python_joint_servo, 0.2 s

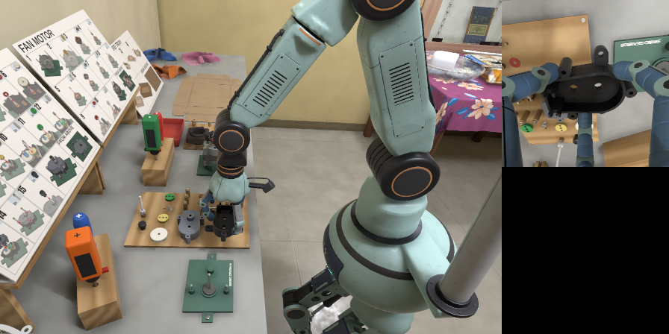R joints 2 12 130 0 30 -55, 344 -16 102, 0 -1 -100, 60 80 -1, 64, tips 0 -38 146, 35 20 146, -36 20 146. Torso joints 276. Base. Camera 357 527 671, -9 -80 -60, -100 5 8
arm.servo_j([0.040, 0.210, 2.265, -0.002, 0.530, -0.967])
arm.gripper.move(0.064)
arm.move_thumb(0.000, -0.038, 0.146)
arm.move_index(0.035, 0.020, 0.146)
arm.move_middle(-0.036, 0.020, 0.146)
torso.move(0.276)
base.move(0.000, 0.000, 0.000)

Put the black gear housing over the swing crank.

arm.servo_j([-0.095, 0.236, 2.218, -0.026, 0.555, -0.812])
arm.gripper.move(0.049)
arm.move_thumb(0.000, -0.027, 0.144)
arm.move_index(0.020, 0.012, 0.142)
arm.move_middle(-0.019, 0.011, 0.142)
